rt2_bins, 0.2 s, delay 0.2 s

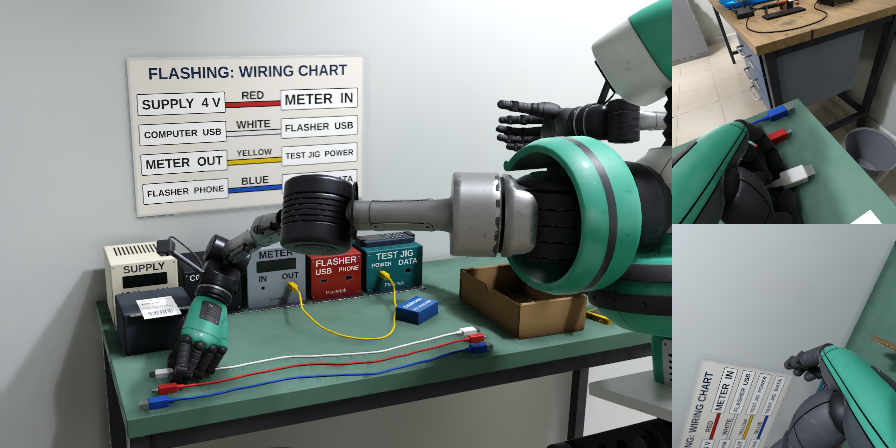R 503 5 377, 61 79 11, 75 -53 -39, 96, tips 15 -12 123, 21 106 124, 4 106 125, -13 107 122, -28 104 102. L 443 637 -3, 7 47 -88, 99 -14 0, 13, tips 17 -27 106, 17 -67 108, 7 -43 75, -10 -40 66, -21 -39 60. Base. Camera -684 803 527, 90 -36 -25, -37 -93 0

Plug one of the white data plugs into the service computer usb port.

0 128 128 128 128 128 128 0 128 128 128 128 128 128 128 128 128 128 128 128 128 128 128 128 128 128 128 128 128 238 128 124 127 129 131 128 128 128 128 128 128 128 128 128 128 128 128 128
